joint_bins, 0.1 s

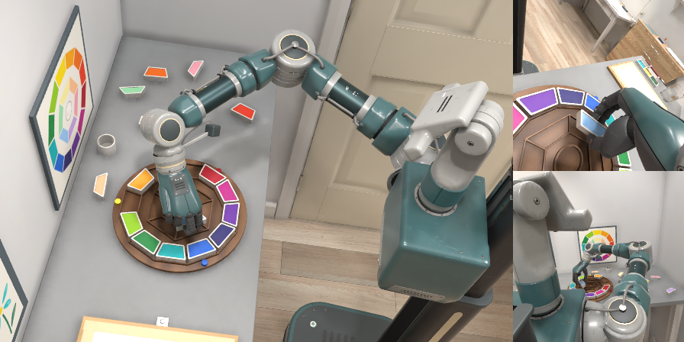R joints 102 25 -103 79 139 -76 -80, 511 24 62, -1 0 -100, -59 81 1, 20, tips 16 27 124, 24 62 125, 7 61 125, -10 42 56, -22 42 51. Torso joints 573. Base. Camera 359 693 1181, 2 -60 -80, -98 -19 11

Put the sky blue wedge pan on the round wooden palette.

126 126 129 126 127 125 123 13 128 128 128 128 128 128 128 128 128 128 128 128 128 128 128 128 128 128 128
